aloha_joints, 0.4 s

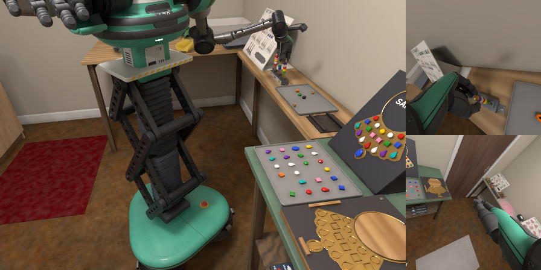R joints 66 111 -33 127 103 -76 25, 342 -377 1263, 0 0 -100, 100 0 0, 30, tips 55 104 74, 27 143 97, 5 153 102, -18 145 97, -40 123 85. L joints -27 21 54 114 3 -91 61, 154 650 919, 1 0 -100, 21 -98 0, 17, tips 15 -30 125, 21 -62 126, 4 -63 126, -13 -64 122, -28 -66 109. Torso joints 352. Base. Camera 799 -507 1334, -62 57 -55, 70 72 -4
[-0.464, 0.363, 0.942, 1.991, 0.059, -1.593, 1.072, 0.18, 0.015, -0.030, 0.125, 0.021, -0.062, 0.126, 0.004, -0.063, 0.126, -0.013, -0.064, 0.122, -0.028, -0.066, 0.109, 1.153, 1.932, -0.580, 2.212, 1.790, -1.321, 0.431, 0.31, 0.055, 0.104, 0.074, 0.027, 0.143, 0.097, 0.005, 0.153, 0.102, -0.018, 0.145, 0.097, -0.040, 0.123, 0.085, 0.352, 0.000, 0.000, 0.000]

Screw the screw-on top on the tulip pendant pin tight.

[-0.345, 0.396, 0.896, 1.918, -0.067, -1.770, 1.240, 0.03, 0.015, -0.035, 0.124, 0.021, -0.054, 0.126, 0.004, -0.054, 0.126, -0.013, -0.056, 0.122, -0.028, -0.059, 0.109, 1.154, 1.933, -0.580, 2.212, 1.791, -1.321, 0.431, 0.31, 0.055, 0.104, 0.074, 0.027, 0.143, 0.097, 0.005, 0.153, 0.101, -0.018, 0.144, 0.098, -0.040, 0.123, 0.085, 0.352, 0.000, 0.000, 0.000]
